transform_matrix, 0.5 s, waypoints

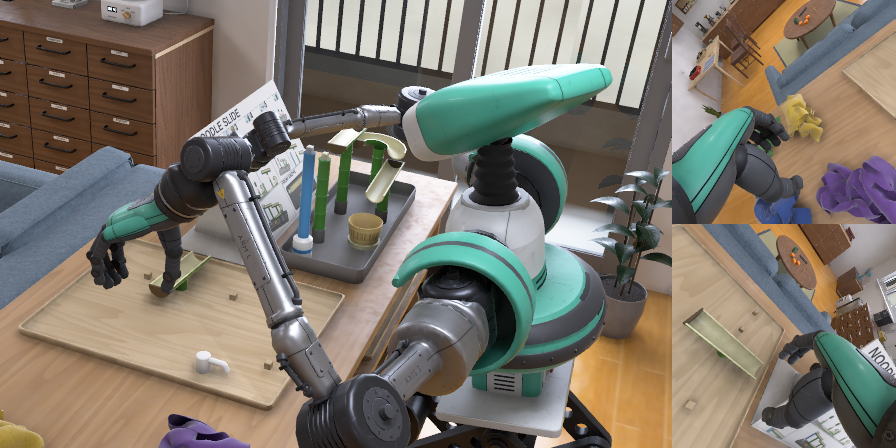R 591 -175 163, 0 -18 -98, 100 1 0, 69, tips 15 5 125, 24 88 126, 7 89 125, -10 40 66, -22 39 60. L 433 388 370, 0 -1 -100, -100 -1 0, 50, tips 15 -14 124, 21 -79 126, 4 -80 125, -12 -80 122, -27 -82 109. Base. Camera -63 1220 975, 25 -84 -47, -94 -33 9
right matrix: -0.008 1.000 0.004 0.591 0.984 0.009 -0.177 -0.175 -0.177 0.003 -0.984 0.163; gripper: 0.069; thumb: 0.015 0.005 0.125; index: 0.024 0.088 0.126; middle: 0.007 0.089 0.125; ring: -0.010 0.040 0.066; little: -0.022 0.039 0.060
left matrix: 0.008 -1.000 0.003 0.433 -1.000 -0.008 -0.005 0.388 0.005 -0.003 -1.000 0.370; gripper: 0.050; thumb: 0.015 -0.014 0.124; index: 0.021 -0.079 0.126; middle: 0.004 -0.080 0.125; ring: -0.012 -0.080 0.122; little: -0.027 -0.082 0.109
base: 0.000 0.000 0.000

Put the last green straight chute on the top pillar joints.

right matrix: 0.004 1.000 0.006 0.648 0.967 -0.002 -0.255 -0.109 -0.255 0.006 -0.967 0.094; thumb: 0.015 0.004 0.124; little: -0.021 0.039 0.060
left matrix: 0.008 -1.000 0.003 0.433 -1.000 -0.008 -0.006 0.388 0.006 -0.002 -1.000 0.370; gripper: 0.051; thumb: 0.015 -0.013 0.124
